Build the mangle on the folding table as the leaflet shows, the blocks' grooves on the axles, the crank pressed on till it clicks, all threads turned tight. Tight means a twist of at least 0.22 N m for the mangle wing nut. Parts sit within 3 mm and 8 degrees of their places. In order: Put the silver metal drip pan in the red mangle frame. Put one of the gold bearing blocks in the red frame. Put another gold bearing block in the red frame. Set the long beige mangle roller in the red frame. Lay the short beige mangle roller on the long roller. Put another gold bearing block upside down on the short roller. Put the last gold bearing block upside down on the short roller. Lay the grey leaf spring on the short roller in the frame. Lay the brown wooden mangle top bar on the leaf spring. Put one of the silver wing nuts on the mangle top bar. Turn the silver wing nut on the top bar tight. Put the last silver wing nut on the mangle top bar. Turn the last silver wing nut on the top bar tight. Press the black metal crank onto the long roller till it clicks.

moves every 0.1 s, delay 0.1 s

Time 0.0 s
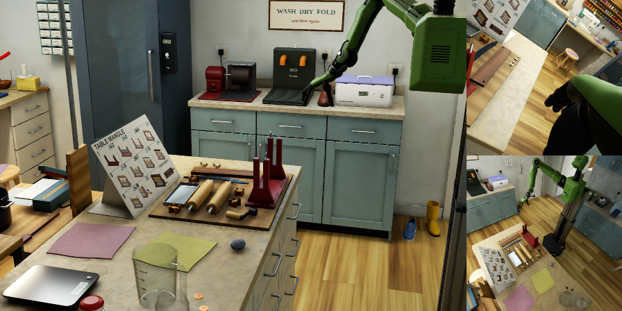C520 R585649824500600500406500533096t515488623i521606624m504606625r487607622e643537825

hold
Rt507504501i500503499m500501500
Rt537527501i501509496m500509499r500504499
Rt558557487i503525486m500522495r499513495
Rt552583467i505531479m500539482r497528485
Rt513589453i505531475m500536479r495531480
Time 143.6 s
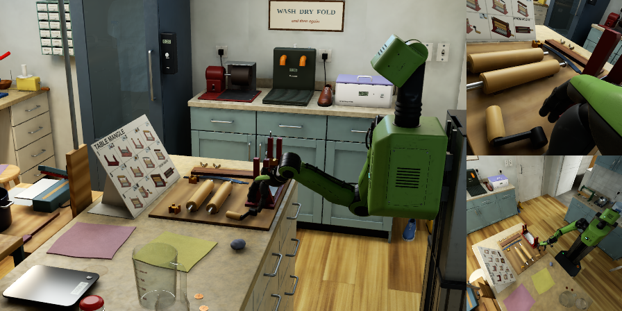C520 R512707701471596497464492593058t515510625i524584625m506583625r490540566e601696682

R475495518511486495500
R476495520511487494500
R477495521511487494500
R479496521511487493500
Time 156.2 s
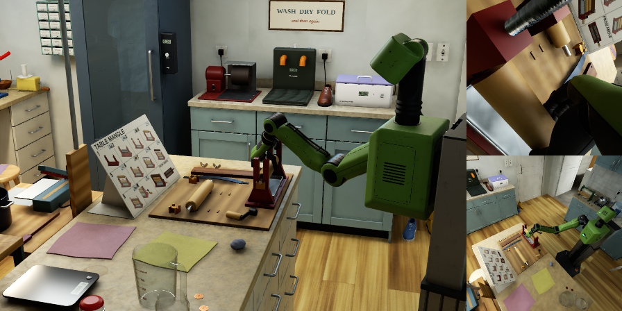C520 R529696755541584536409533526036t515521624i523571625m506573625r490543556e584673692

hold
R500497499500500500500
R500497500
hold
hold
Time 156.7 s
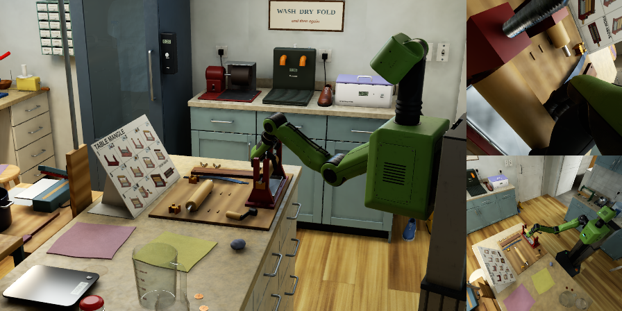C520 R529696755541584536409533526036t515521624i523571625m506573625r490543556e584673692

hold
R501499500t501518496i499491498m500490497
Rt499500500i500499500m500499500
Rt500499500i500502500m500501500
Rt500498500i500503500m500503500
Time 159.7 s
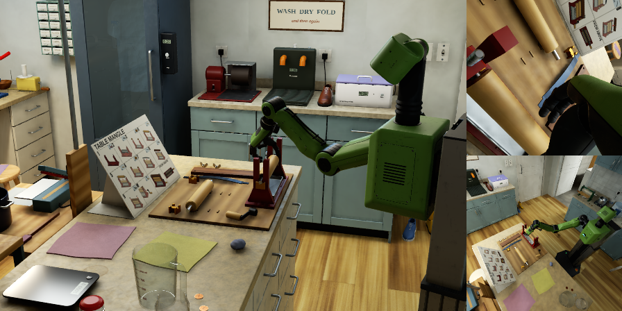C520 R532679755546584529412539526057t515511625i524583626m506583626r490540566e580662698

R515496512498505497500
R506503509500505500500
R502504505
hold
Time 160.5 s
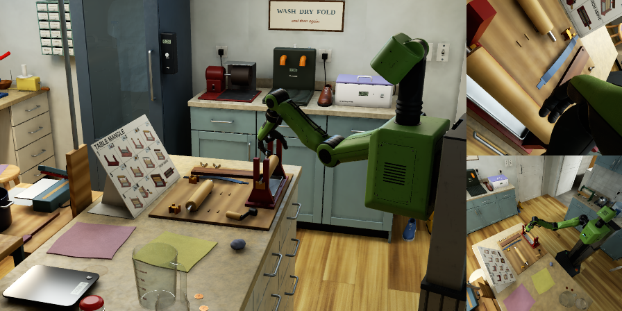C520 R537678760550583524415542531057t515511625i524583626m506583626r490540566e581659700

R499500500 B500500530
R498500499 B500500546
R497500498500500500500 B500500558
B500500567
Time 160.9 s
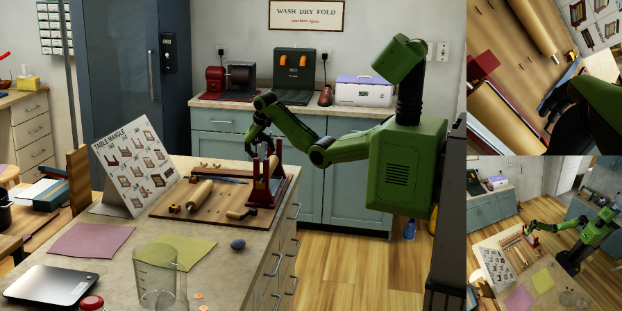C520 R517678749547583530412542520057t515511625i524583626m506583626r490540566e568659695

B500500572
B500500573
R500500499 B500500569
B500500562
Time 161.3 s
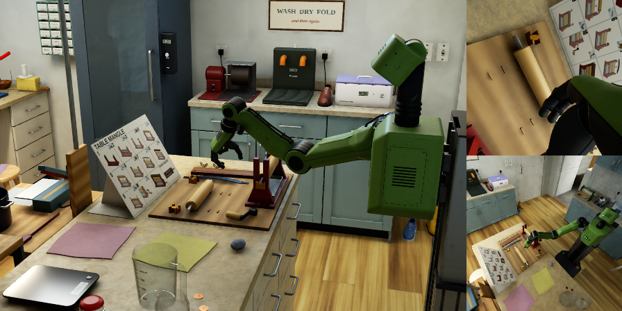C520 R487678724539583539409542501057t515511625i524583626m506583626r490540566e548659682

B500500551
R501499501 B500500538
B500500523
hold
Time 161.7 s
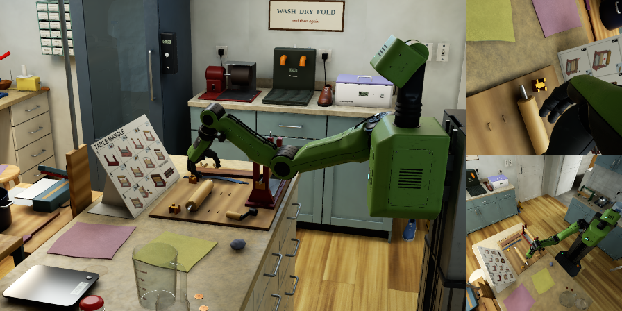C520 R472678707535583543410542490057t515511625i524583626m506583626r490540566e538659673

R501500501
hold
hold
hold
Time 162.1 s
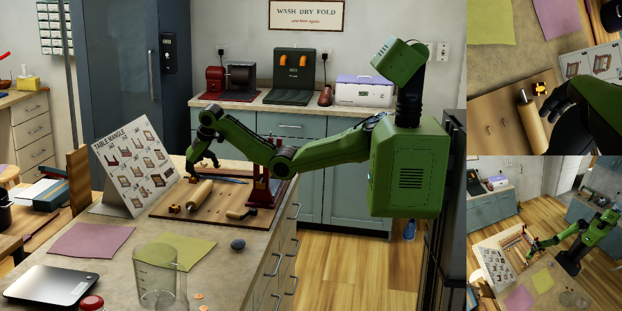C520 R472678707535583543410542490057t515511625i524583626m506583626r490540566e538659673

R499508503500503501500
R498517508500507503500
R493524512500510506500
R489527514500512510500
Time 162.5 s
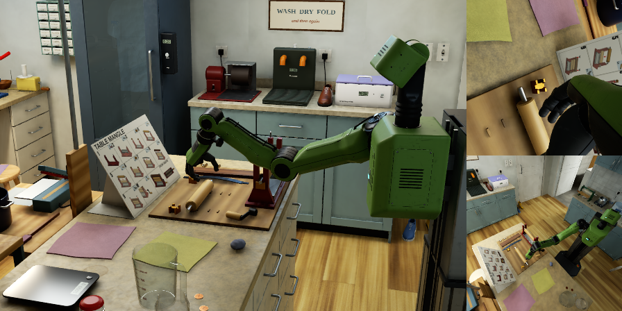C520 R471684710535585540408538498057t515511625i524583626m506583626r490540566e539661674

R487528517501512512500
R488529520502511513500
R489526525503511515500
R490524527503510515500
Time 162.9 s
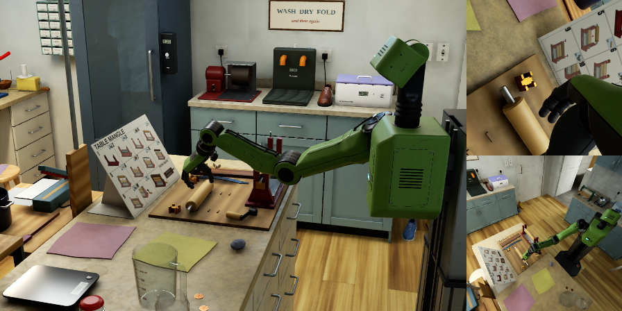C520 R466696719525589537403521515057t515511625i524583626m506583626r490540566e543666676

R492520527503508514500
R495517525503506512500
R497514520503504510500
R499510514502503507500
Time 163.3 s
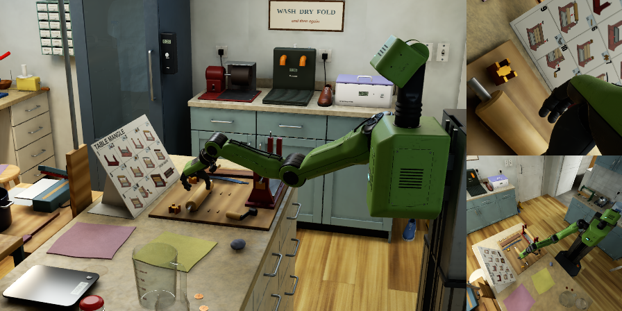C520 R463704729513591539403503526057t515511625i524583626m506583626r490540566e547668679

R500505507
R500502502
hold
hold
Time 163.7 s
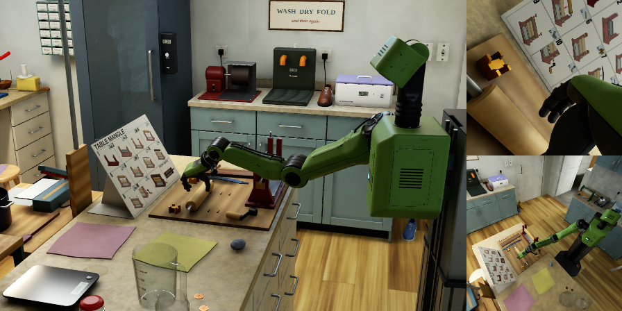C520 R463705731511591539404500527057t515511625i524583626m506583626r490540566e548669680

hold
hold
hold
R500500499
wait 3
R501506503501500500500
R502512506
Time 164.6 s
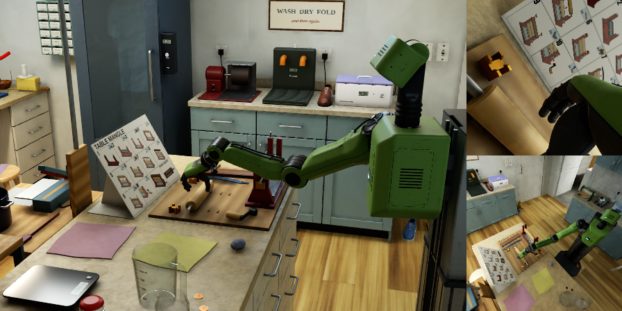C520 R463705731511591540404500527057t515511625i524583626m506583626r490540566e549669680

R502516508501500500500
R502515507501499500500
R502514506
R502512505
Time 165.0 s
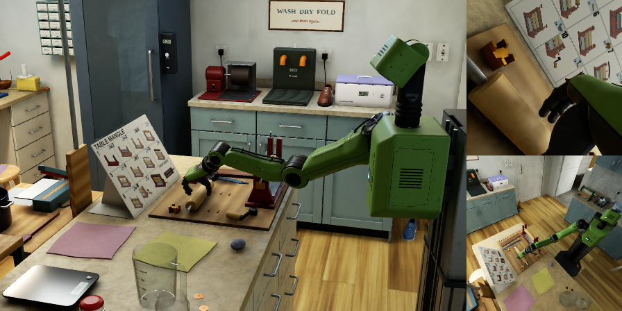C520 R464712734511591541403500526057t515511625i524583626m506583626r490540566e549670680

R501507504
hold
R500499500500500500500
hold
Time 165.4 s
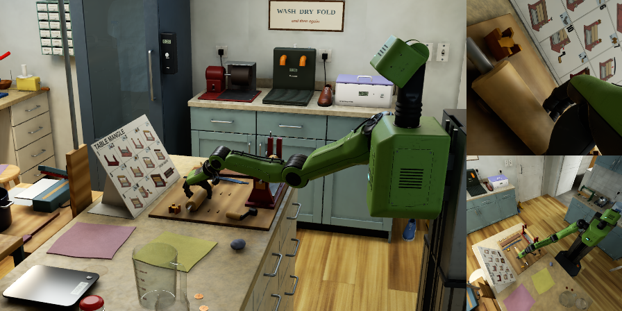C520 R464715735511590541403500526057t515511625i524583626m506583626r490540566e549669680

Rt500503500i500496500m500495500
Rt500511500i500489500m500488500
Rt500511500i500489500m500487500
Rt500511500i500487500m500487500
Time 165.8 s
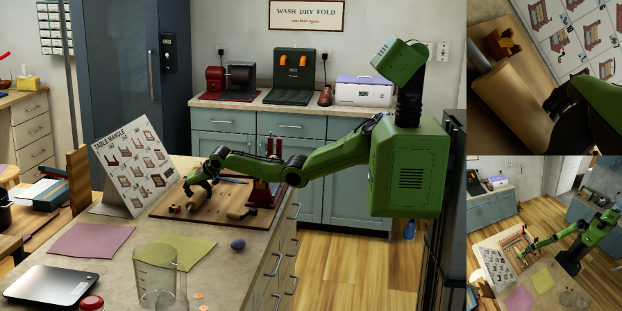C520 R464714735511590541403500526044t515517625i524576626m506575626r490540566e549669680

Rt500499499i500494499m500499499
Rt501507499m500495498
Rt502522494i499491497m499490495r500500497
Rt503535489i498486496m499484494
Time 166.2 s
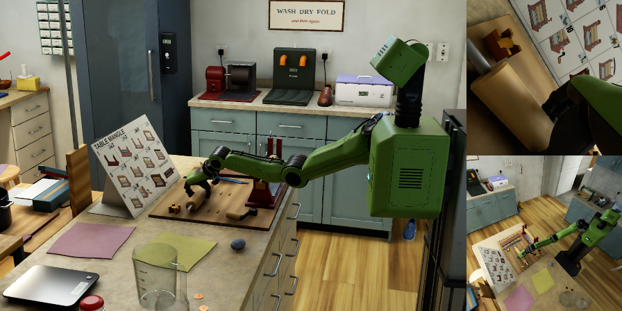C520 R464714735511590541403500526039t515518625i524571625m506572626r490540566e549669680

Rt503537488i498483496m499482494r500500497
Ri498482495m500481494r500500497
Rr500500497
hold
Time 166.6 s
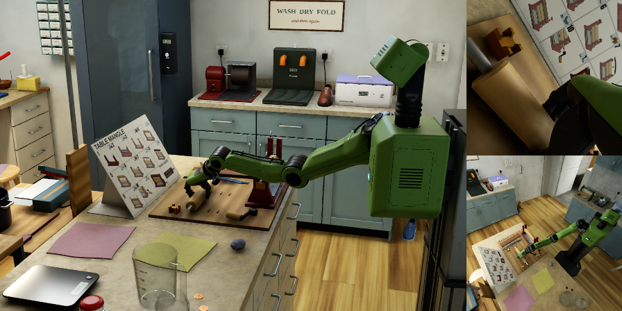C520 R464715735511590541403500526036t515520624i524570625m507572625r490540561e549669680

Rr500501497
hold
hold
Rr500501498
R499498499
hold
Rr500501498
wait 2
R499488499500500498500
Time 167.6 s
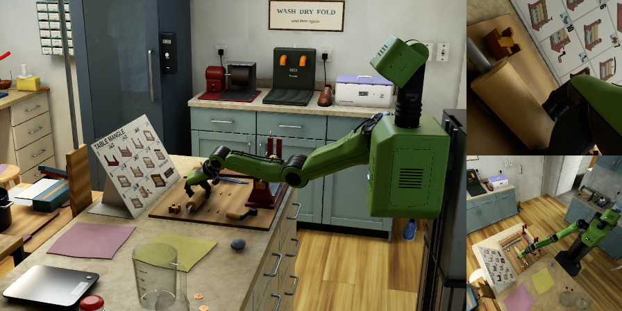C520 R464715735511590541403500526036t515520624i525570625m507572625r490543556e549669680

R498477498499500497500
R495467495499499497500
R493461491499498497500
R492453488499497498500
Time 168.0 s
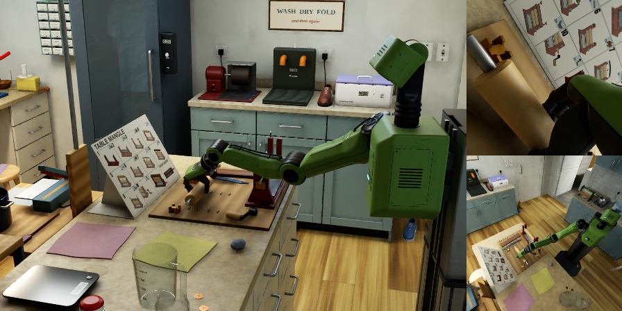C520 R463706734515590540403505525036t516520624i525570625m507572626r490543555e545664680

R492448487499497499500
R494447487499497499500
R497446488500497499500
R500446488501496499500
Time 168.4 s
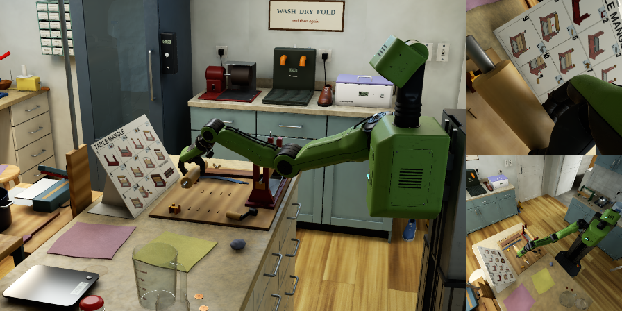C520 R460685729515591540402507521036t516520624i525570625m507572626r490543555e541657680

R502447488501495499500
R502452490502495500500
R501458492503495501500
R501468494503495500500
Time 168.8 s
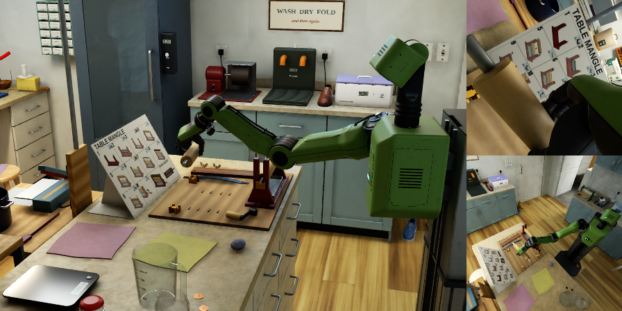C520 R460664725512590543401507514036t516520624i525570625m507572626r490543555e538651679

R500476495503495500500
R500487497
hold
hold
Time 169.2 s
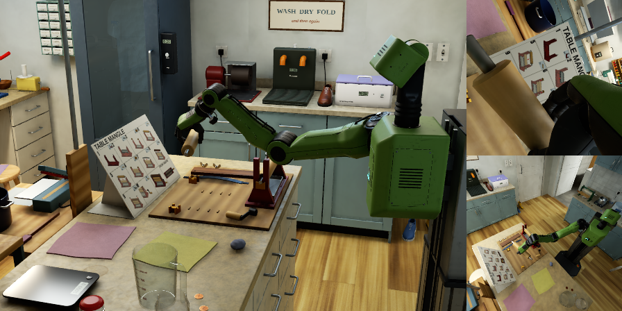C520 R459657724509588546401506509036t516520624i525570625m507572626r490543555e537648679

hold
hold
R502498499
hold
hold
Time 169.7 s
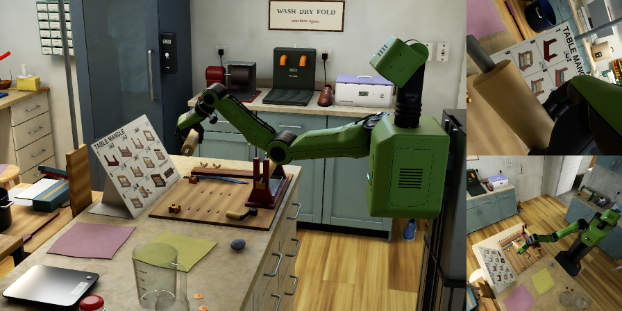C520 R459657724510588546401506509036t516520624i525570625m507572626r490543555e537649679

hold
B500500497
B500500486
B500500470
R503497501 B500500454
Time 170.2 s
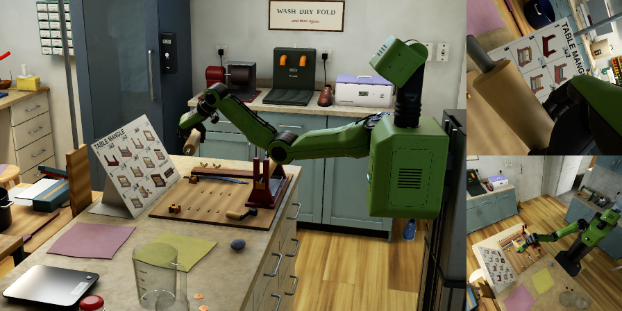C520 R464657730512588546401506513036t516520624i525570625m507572626r490543555e540649682

R504497502 B500500442
B500500433
R502498500 B500500427
B500500426
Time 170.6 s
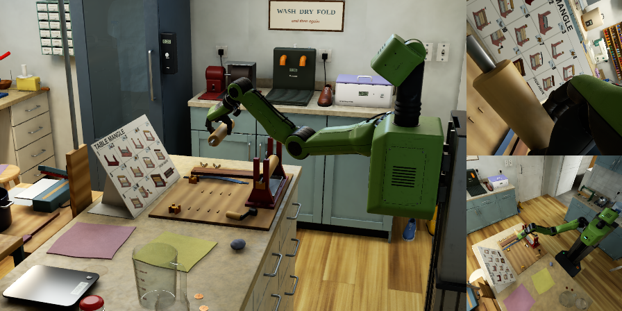C520 R494657757520588543405506532036t516520624i525570625m507572626r490543555e559649696

R501497499 B500500429
B500500435
B500500445
B500500458
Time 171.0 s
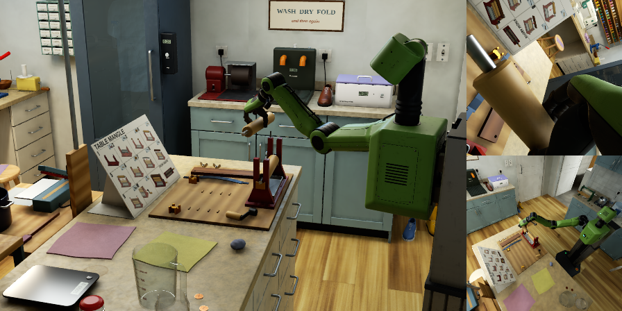C520 R528657778528588538413506549036t516520624i525570625m507572626r490543555e580649705

R499497497 B500500473
B500500488
R498498497
hold
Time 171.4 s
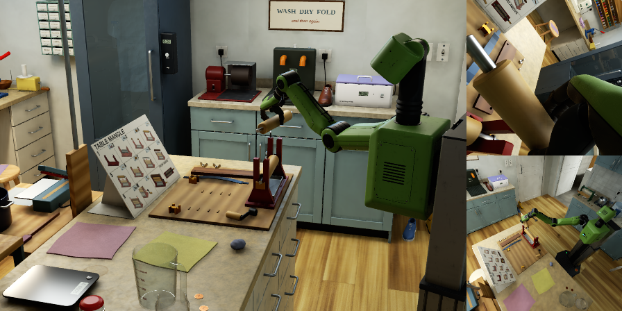C520 R537657782530588537416506553036t516520624i525570625m507572626r490543555e585649707

hold
hold
hold
R503501491497499497500
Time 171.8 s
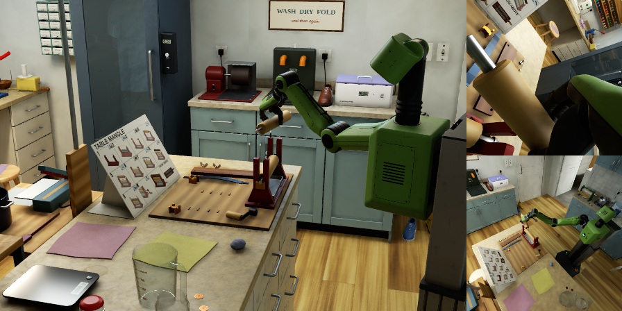C520 R536657782529588537415506553036t516520624i525570625m507572626r490543555e585649707

R504505483494498494500
R504509476492496491500
R504512472492493489500
R500509466492490488500
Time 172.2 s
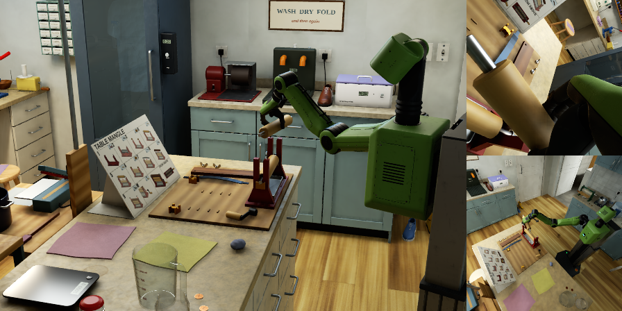C520 R538661773538587530414521546036t516520624i525570625m507572626r490543555e583651705

R496504463493488490500
R488499462495488494500
R482499465498490497500
R482502475500492500500
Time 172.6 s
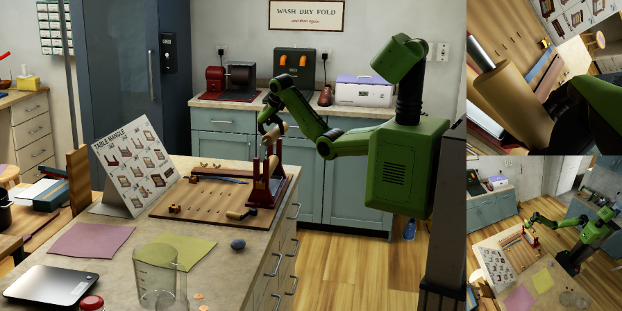C520 R533663758541586531410533530036t516520624i525570625m507572626r490543555e579655700

R485506486501494501500
R492505494
R497501498500499500500
hold
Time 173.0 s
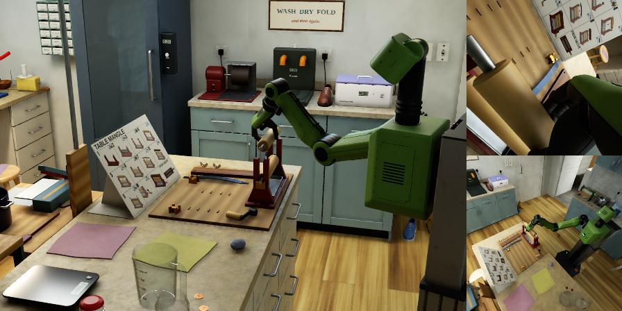C520 R529665755539586534409532525036t516520624i525570625m507572626r490543555e577657698

hold
hold
hold
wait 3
R501505499502500500500
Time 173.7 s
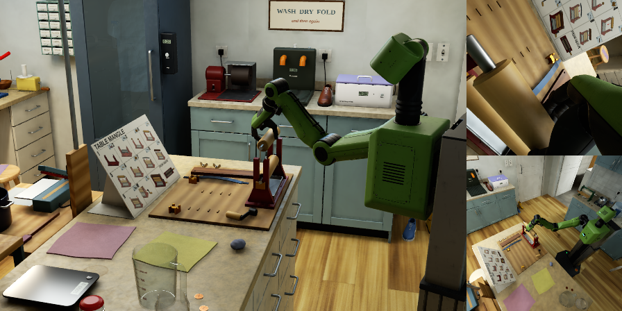C520 R529665755539586534409532525036t516520624i525570625m507572626r490543555e577657698

R501512499503499501500
R500515498503499501500
R500513498503499501500
R500510498
